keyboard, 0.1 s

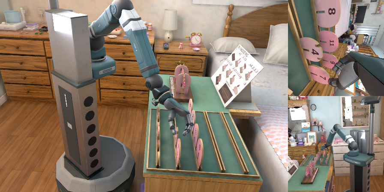R 164 580 751, -5 63 -78, 100 0 -6, 24, tips 15 27 124, 21 66 125, 4 67 125. Base. Camera 706, 2 49 87, 100 -3 0

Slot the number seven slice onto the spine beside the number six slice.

-
